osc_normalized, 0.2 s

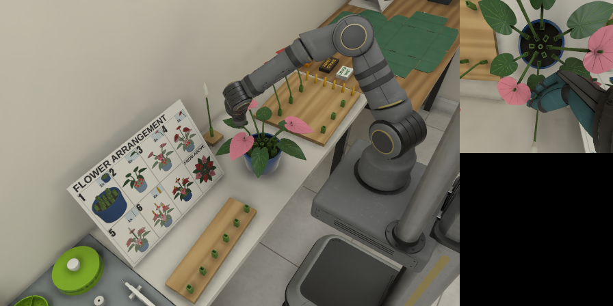R 528 38 199, 66 -66 -36, -26 25 -93, 2, tips 13 32 105, 18 47 105, 2 46 104. Base. Camera -40 738 980, 45 -51 -74, -79 -60 -7

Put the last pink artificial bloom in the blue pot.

[0.049, 0.139, 0.078, 0.000, 0.000, 0.000, 0.67, 0.000, -0.034, 0.000, 0.000, 0.036, 0.003, 0.003, 0.032, 0.003, 0.000, 0.000, 0.000]
